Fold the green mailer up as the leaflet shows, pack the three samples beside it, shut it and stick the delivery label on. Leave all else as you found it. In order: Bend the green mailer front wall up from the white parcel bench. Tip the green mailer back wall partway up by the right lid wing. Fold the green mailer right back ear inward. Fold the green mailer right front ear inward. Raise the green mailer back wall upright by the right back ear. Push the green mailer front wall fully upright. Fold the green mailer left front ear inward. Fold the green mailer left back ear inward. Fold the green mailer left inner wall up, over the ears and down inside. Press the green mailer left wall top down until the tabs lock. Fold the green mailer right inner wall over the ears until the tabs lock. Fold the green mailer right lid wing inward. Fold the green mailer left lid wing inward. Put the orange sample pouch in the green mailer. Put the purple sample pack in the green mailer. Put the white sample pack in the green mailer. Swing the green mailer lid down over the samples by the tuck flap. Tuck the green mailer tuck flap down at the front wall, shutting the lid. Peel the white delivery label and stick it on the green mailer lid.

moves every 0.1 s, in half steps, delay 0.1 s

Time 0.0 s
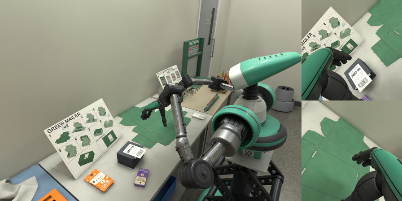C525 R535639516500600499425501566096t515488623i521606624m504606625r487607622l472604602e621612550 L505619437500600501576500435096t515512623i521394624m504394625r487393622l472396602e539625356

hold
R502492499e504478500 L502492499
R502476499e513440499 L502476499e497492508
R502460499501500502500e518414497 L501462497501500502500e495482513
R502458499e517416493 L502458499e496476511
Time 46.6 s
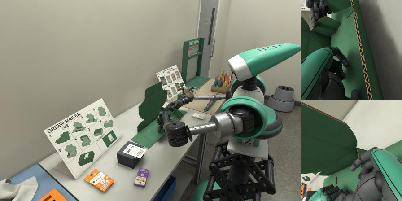C525 R536668557443504418428547552035t515510624i516577625m507544574r490540566l479539560e664647568 L516684517469595510470500405035t515487610i516418609m506456574r490460566l478461559e529620410

Ri496516499 L507398466498502475500t501491498i501510497m500500497r500500498l500500498
Ri495516498 L515400448496502460500t501485496i502515495r500500497l501500497
Ri495516498 L515414444496502456500t500499499i500501500m500500501r499500500l500500501
Ri495516498 L514434452497502462500t500505499i499494501m500500502r500500502l500500502e505482461
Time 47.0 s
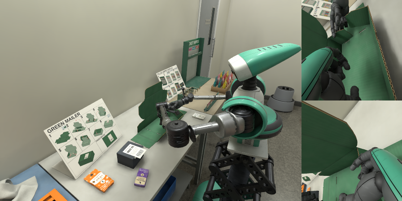C525 R537668557443505418428546552036t515510624i516579626m507544574r490540566l479539560e664647567 L520667508490599510469506405018t516476607i517430606m506456572r490460564l479461558e529614400

Ri495517498 L509458470497502473500r500500502l500500502
L502480488
Ri495517497
Ri494517497
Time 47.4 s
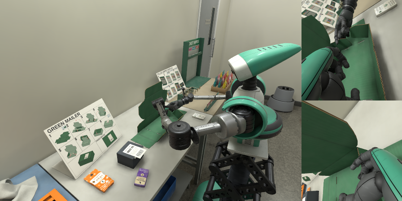C525 R537668557443505418428546552037t515510624i516581626m507544574r490540566l479539560e664647567 L522661504502600509470509405029t516484607i516422607m506456574r490460566l479461560e529613396

hold
Lt504498501i500497502m500500501
Ri494517496 Lt527485504i500481507m499501515r500501505l500500501
Lt547465497i503462506m497471545r498491534l499500516
Ri494518496 Lt548446483i508446492m497419544r494449554l493478540
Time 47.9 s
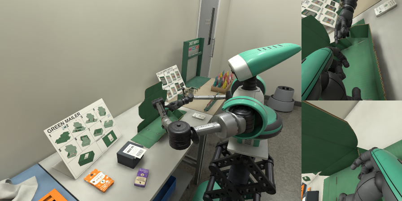C525 R537668557443505418428546552037t515510624i515581626m507544574r490540566l479539560e664647567 L522661504502600509470509405028t532477611i516410613m506458584r490461570l478461560e529612397

Lt526437469i508456484m499398514r492404531l482435536
Lt496444468i508479489m501423487r494411502l482420509
Li505492493m501466482r498444477l485440487
Ri494518497 Lt487485492i503499498m500493494r500481485l496479489
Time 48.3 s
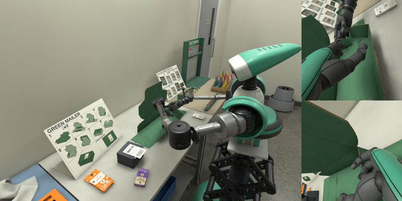C525 R537668557443505418428546552037t515510624i515582625m507544574r490540566l479539560e664647567 L522661504502600509470509405030t564402576i526361601m504353609r482364606l460385592e529612397

Lt495501504i502506505m500520512r501503502l498496496
Lt493511513i502518515m501577514r503553521l503522513
Lt485517517i502523518m501603476r507597497l513564508
Lt478518513i502518512m501579442r507591455l519579476
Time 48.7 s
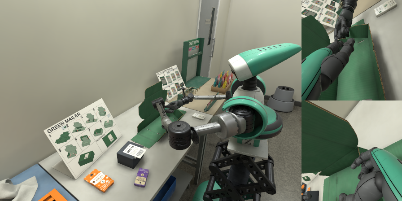C525 R537668557443505418428546552038t515510624i515583626m507544574r490540566l479539560e664647567 L522661504502600509470509405003t555405584i528371610m505403626r483391619l460394598e529612397

Lt481512507r509550441l514556453
Lt488507503i500509504r502510460
Ri493516496 Lt496502500i499506503m500500493r499500489l503501484
Lt499502500r499499495l501499495
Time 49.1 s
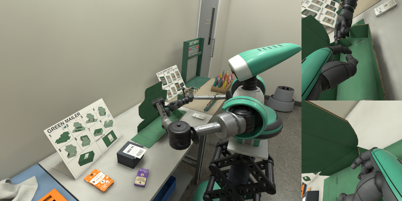C525 R537668557443505418428546552038t515510624i515583626m507544574r490540566l479539560e664647567 L522661504502600509470509405000t533420595i529387620m505460566r490463562l478463558e529612397

Ri493516497 L504508489r500499497l500499497
L522516465
L539530438
L549544422
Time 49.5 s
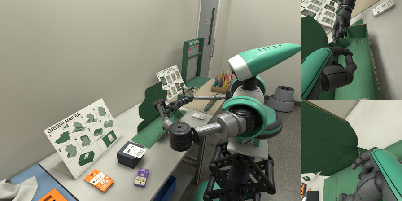C525 R536668557443505418428546552038t515510624i515583626m507544574r490540566l479539560e664647567 L525663499502600509470509405000t533422594i529390621m505460564r490462559l478463554e531613389

L545564437
Ri494515496 L527584471e514516477
L499572507
L468532531
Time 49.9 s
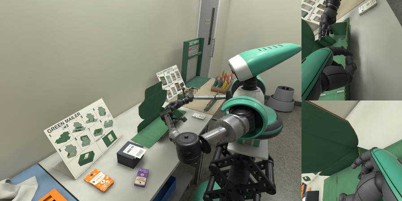C525 R537668557443505418428546552038t515510624i515583625m507544574r490540566l479539560e664647567 L533678488502600509469509405000t533422594i529390621m505460564r490462559l478463554e535616382

Ri494515497 L451498538499500498500
Ri494516497 L450488537
R498526505500498500500 L464492527
R499530503507498512500 L480498515
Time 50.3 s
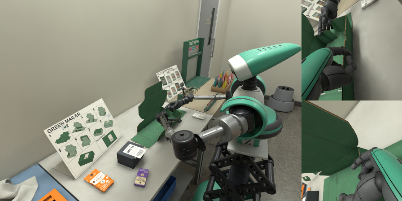C525 R536668557443505418428545552038t515510624i515582625m507544574r490540566l479539560e664648567 L525677494503600509469509405000t533422594i529390621m505460564r490462559l478463554e532618389

R501534502518498527500
R502538499526500539500
R501538502527500543500
R502534504524500535500
